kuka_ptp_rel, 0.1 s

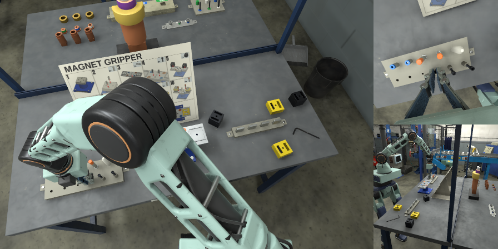R joints -45 49 25 93 -28 44 69, 275 480 47, 0 0 -100, 24 -97 0, 8. Torso joints 431. Base. Camera 87 145 824, 46 1 -89, 1 -100 0

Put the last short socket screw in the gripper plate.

PTP_REL {A1 0.45, A2 -1.45, A3 0.55, A4 0.29, A5 0.66, A6 1.10, A7 -0.46}
GRIP(0.0)
